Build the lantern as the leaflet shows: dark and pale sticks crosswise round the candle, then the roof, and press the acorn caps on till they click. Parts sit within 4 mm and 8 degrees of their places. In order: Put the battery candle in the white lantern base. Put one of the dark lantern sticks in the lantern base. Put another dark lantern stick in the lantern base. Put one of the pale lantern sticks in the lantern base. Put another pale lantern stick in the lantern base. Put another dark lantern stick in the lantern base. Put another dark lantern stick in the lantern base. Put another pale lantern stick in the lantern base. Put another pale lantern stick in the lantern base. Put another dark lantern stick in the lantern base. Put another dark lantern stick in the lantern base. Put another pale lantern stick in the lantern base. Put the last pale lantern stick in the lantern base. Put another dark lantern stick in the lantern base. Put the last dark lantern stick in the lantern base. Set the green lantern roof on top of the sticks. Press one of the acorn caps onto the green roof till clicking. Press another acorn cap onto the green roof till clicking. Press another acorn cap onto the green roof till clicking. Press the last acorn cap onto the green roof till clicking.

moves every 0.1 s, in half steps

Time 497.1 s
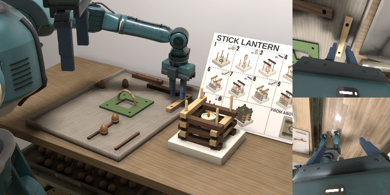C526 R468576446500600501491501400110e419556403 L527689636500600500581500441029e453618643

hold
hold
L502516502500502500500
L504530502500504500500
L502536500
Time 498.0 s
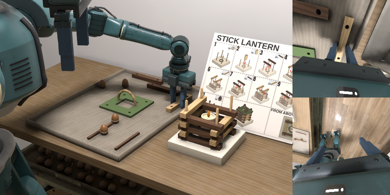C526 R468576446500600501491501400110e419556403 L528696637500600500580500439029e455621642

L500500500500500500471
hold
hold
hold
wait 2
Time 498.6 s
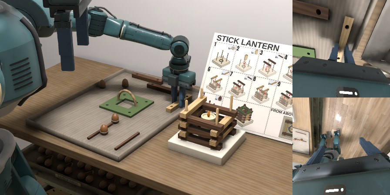C526 R468576446500600501491501400110e419556403 L528696637500600500580500439019e455621642

L498476498
L494448495
L487420489e479462522
L478408477500498500500
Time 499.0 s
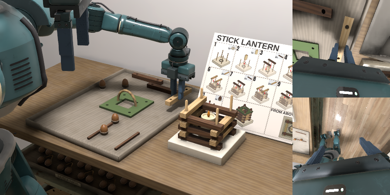C526 R468576446500600501491501400110e419556403 L527689636500600500580500439019e452617644

L479404468
L487406458500498502500
L498412445500496502500
L507420436
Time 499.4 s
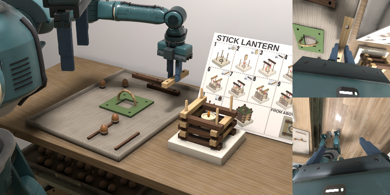C526 R468576446500600501491501400110e419556402 L523668628500600500581500441019e450611647

L520430426
L529440419498498500500
L538454414
L542466412500498500500e566492451
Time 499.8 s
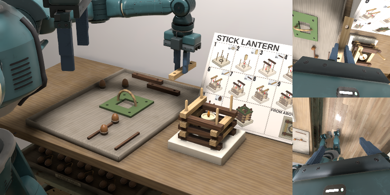C526 R468576446500600501491501400110e419556403 L529653610500600500582500442019e461610640

L548476411
L552482411500498500500
L554492411500496500500
L558498414
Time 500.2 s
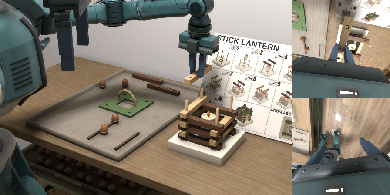C526 R468576446500600501491501400110e419556402 L538649593499600500582500443019e475609626

L560504414500498498500
L560510414500498498500
L560516416500498498500
L559520424
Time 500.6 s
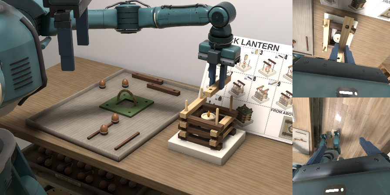C526 R468576446500600501491501400110e419556402 L552651572499600500584501445019e487608606

L547524441500498498500
L535522460
L518514480
hold
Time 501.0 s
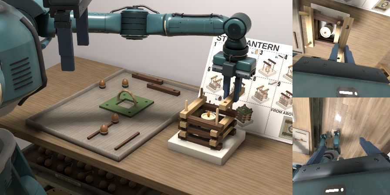C526 R468576446500600501491501400110e419556402 L560655563500600500584500446019e491607591

hold
hold
L487504511
L476506519
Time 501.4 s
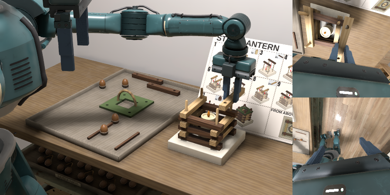C526 R468576446500600501491501400110e419556402 L559655563500600500584500446019e490608594

L478506520
L485506512e495500526
L491508505
L498510502
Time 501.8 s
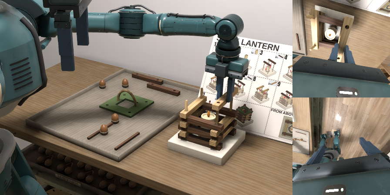C526 R468576446500600501491501400110e419556402 L555657566500600500584500446019e488610600

L498516502
L500520500
L500536500
L500550500
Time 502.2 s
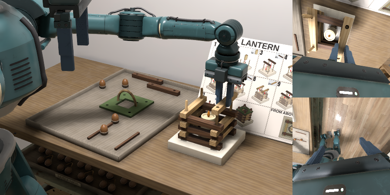C526 R468576446500600501491501400110e419556403 L555660566500600500584500446019e488612600

L500552500
L500540500
L500524500
hold
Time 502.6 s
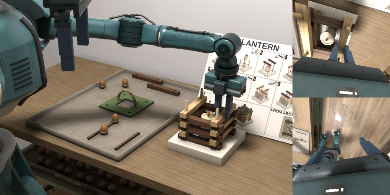C526 R468576446500600501491501400110e419556403 L555670566500600500584500446019e488616599

hold
hold
L500504500500500500515
L500504500500500500510
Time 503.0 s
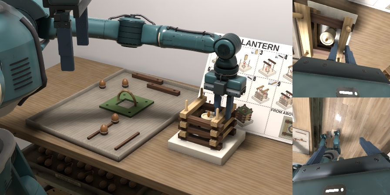C526 R468576446500600501491501400110e419556403 L555670566500600500584500446028e488616600

hold
hold
L500484500
L500460500
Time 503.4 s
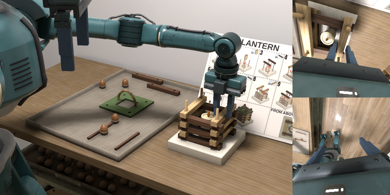C526 R468576446500600501491501400110e419556402 L555668566500600500584500446029e488616600

L497440508500502500471
L492430519500506500500
L481438542500516500500
L470458571500526502500
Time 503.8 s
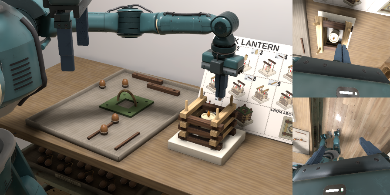C526 R468576446500600501491501400110e419556403 L553656570501600500581499441002e487611605

L460480592500532502500e462490586
L457494598500534502500
L457504596500534500500
L457510596500534500500
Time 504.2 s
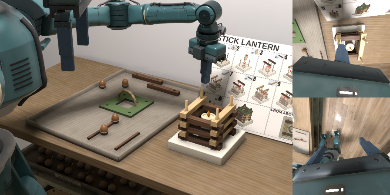C526 R468576446500600501491501400110e419556403 L543654593501600500561500421000e477610623

L455516598500532502500
L457518596500532502500
L459520594500534502500
L457524594500534502500
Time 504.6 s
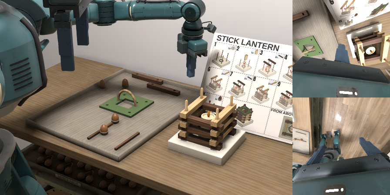C526 R468576446500600501491501400110e419556403 L534658614500600500540500408000e465611637

L457526594500534500500
L457526594500534500500
L457528594500534500500e444490536
L458530592500534502500e446488530
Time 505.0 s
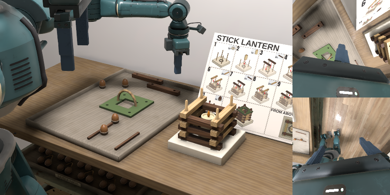C526 R468576446500600501491501400110e419556403 L525664634500600500516500401000e452610646

L459530594500534502500e451490525
L459532594500534500500e457492521
L460532590500532500500
L458534590500532500500
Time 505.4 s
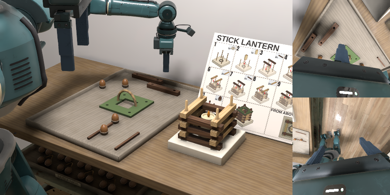C526 R468576446500600501491501400110e419556402 L516671654500600500491500400000e442608651

L460536590500534500500
L460536592500534500500
L458538590500534500500
L460538588500534500500
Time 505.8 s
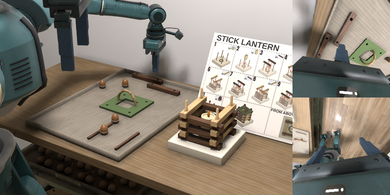C526 R468576446500600501491501400110e419556402 L507679674500600499467500406000e437608653

L460538588500534500500
L460540588500534500500
L465536579500530500500
L473528559502524500500
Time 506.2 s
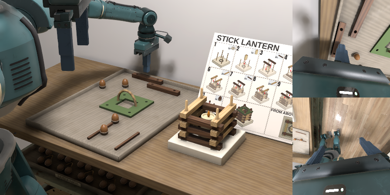C526 R468576446500600501491501400110e419556402 L499687691500600499446499416000e439611652

L484518536502516500500
L492508515
hold
L500500500
hold
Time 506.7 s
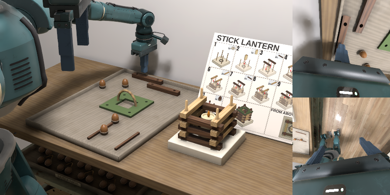C526 R468576446500600501491501400110e419556402 L498689695500600500442500419000e441613651

L504504498
L509510493
L511514491
L511518493
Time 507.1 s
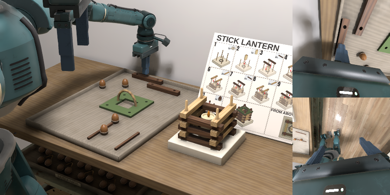C526 R468576446500600501491501400110e419556402 L499691694500600500442500419000e442614650

L507518495500502500500
L502518496
L498514498
L497508494
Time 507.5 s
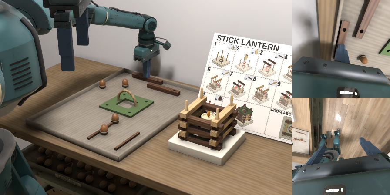C526 R468576446500600501491501400110e419556403 L500694693500600500441500419000e444616649

L495508491
L493508489
L491508487
L491508487
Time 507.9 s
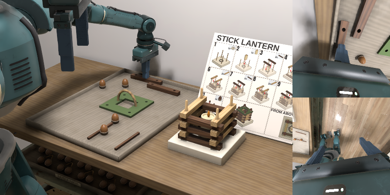C526 R468576446500600501491501400110e419556402 L499694691501600500442501419000e440614651

L493500493500500502528
L494488497
L495478506
L493476511
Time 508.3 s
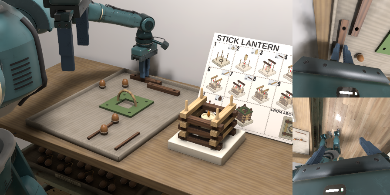C526 R468576446500600501491501400110e419556403 L498692690500600500441500419013e438613652

L493484511
L497492508
hold
hold
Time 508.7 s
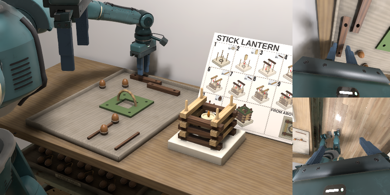C526 R468576446500600501491501400110e419556402 L497689692500600500441500419028e438612652

hold
L500514500500498500500
L498530500500496500500
L498534498
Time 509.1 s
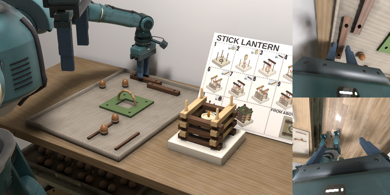C526 R468576446500600501491501400110e419556402 L497693692500600500443500418028e439613651

L500528498500498500500
L500516500
hold
hold
L500500500500500500472
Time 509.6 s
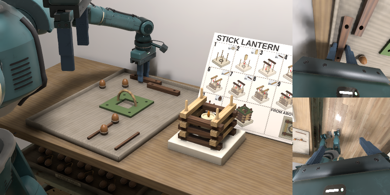C526 R468576446500600501491501400110e419556402 L497696692500600500443500418028e440615651

hold
L500500500
hold
hold
hold
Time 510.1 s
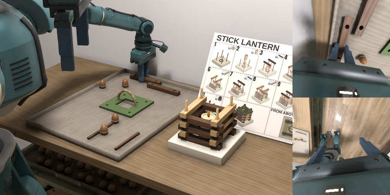C526 R468576446500600501491501400110e419556402 L497696692500600500443500418019e440615651

L503474494
L508448481
L517434454
L528436427
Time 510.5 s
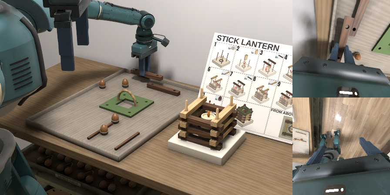C526 R468576446500600501491501400110e419556403 L499687687500600500443500418019e436610653

L534440411
L535444407498498500500
L533446407
L535450405
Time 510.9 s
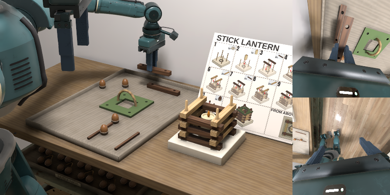C526 R468576446500600501491501400110e419556403 L506675668500600500444500417019e433606654

L537452402e519496496
L537454402500498500500
L537458404
L537462402
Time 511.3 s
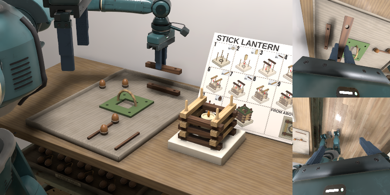C526 R468576446500600501491501400110e419556402 L513665647500600500445500417019e438606652

L539464402
L541464400
L543468400e562504471
L546470398e568502463
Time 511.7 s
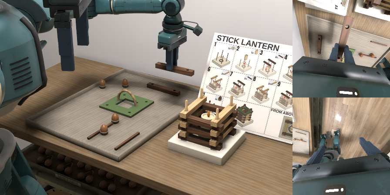C526 R468576446500600501491501400110e419556402 L522657625500600500445500417019e450608647

L548474399500498500500
L548478399
L552484399
L556492400
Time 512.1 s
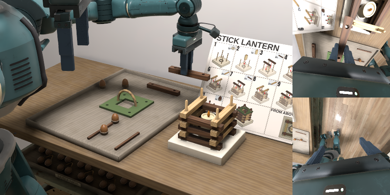C526 R468576446500600501491501400110e419556403 L532652603500600500446500416019e466610636

L557502404
L558510410
L552514429
L540516450500498498500
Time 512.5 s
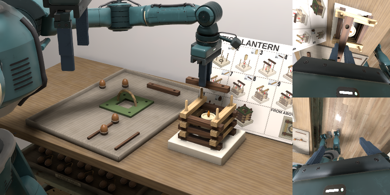C526 R468576446500600501491501400110e419556403 L544653584499600500445500416019e479611620

L523512476
hold
L500500500
hold
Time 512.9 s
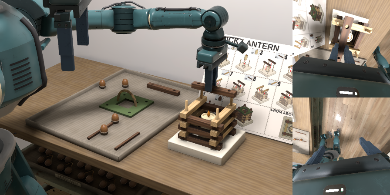C526 R468576446500600501491501400110e419556403 L547655581500600500446500416019e481611616

L502500502
L508502515
L517504528500502500500
L515506526
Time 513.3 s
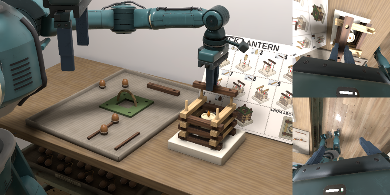C526 R468576446500600501491501400110e419556403 L548655583500600500446500416019e482611616

L510508515
L505510507
L502514502
L500520500
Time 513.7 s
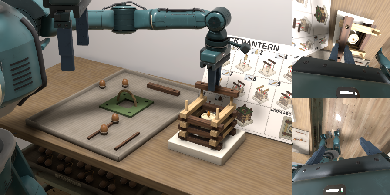C526 R468576446500600501491501400110e419556403 L550658586500600500446500416019e482612616

L500528500
L500538500
L498540500
L498526500
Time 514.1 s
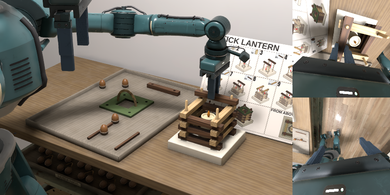C526 R468576446500600501491501400110e419556403 L550664586500600500446500416019e481615616

hold
L500502500
hold
L500502500498500500515
L500502500498500500510
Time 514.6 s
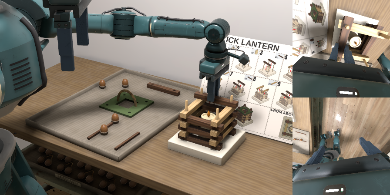C526 R468576446500600501491501400110e419556403 L550666586500600500446500416022e481616616

L500502502500500500500
hold
L500494500
L502472500e502482502
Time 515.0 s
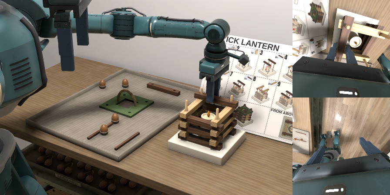C526 R468576446500600501491501400110e419556403 L550666587500600500446500416029e481616616

L499450506e501470508
L486446535
L471460565
L460484588500502500500
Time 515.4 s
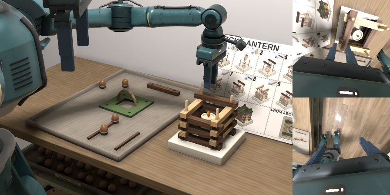C526 R468576446500600501491501400110e419556402 L547656594500600500446500416029e478611622

L457504598
L457520598
L457528598500502502500
L457532596
